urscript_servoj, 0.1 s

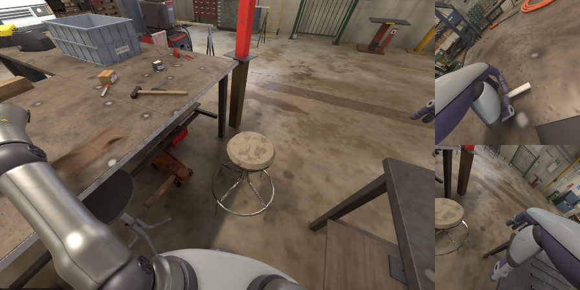R joints -14 -14 96 -40 71 34, 353 -402 279, 0 0 -100, 93 -37 0, 106, tips 16 -12 136, 28 115 137, 5 116 138, -18 116 134. L joints 52 41 42 -47 94 110, 215 820 15, 0 0 -100, 94 -35 0, 0, tips 17 -39 113, 24 -62 115, 5 -32 82, -11 -28 72. Camera 48 11 503, 67 10 -74, 15 -99 0
servoj([-0.2444, -0.2467, 1.6792, -0.6943, 1.2363, 0.5848]) # right
rq_move(0) # right
set_thumb([0.016, -0.012, 0.136]) # right
set_index([0.028, 0.115, 0.137]) # right
set_middle([0.005, 0.116, 0.138]) # right
set_ring([-0.018, 0.116, 0.134]) # right
servoj([0.9071, 0.7209, 0.7317, -0.8257, 1.6335, 1.9140]) # left
rq_move(255) # left
set_thumb([0.017, -0.039, 0.113]) # left
set_index([0.024, -0.062, 0.115]) # left
set_middle([0.005, -0.032, 0.082]) # left
set_ring([-0.011, -0.028, 0.072]) # left

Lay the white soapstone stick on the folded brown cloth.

servoj([-0.2414, -0.2471, 1.6788, -0.6924, 1.2347, 0.5821]) # right
servoj([0.8893, 0.6562, 0.8541, -0.8347, 1.5827, 1.9338]) # left
set_thumb([0.018, -0.040, 0.112]) # left
set_index([0.024, -0.058, 0.113]) # left
set_ring([-0.011, -0.029, 0.072]) # left
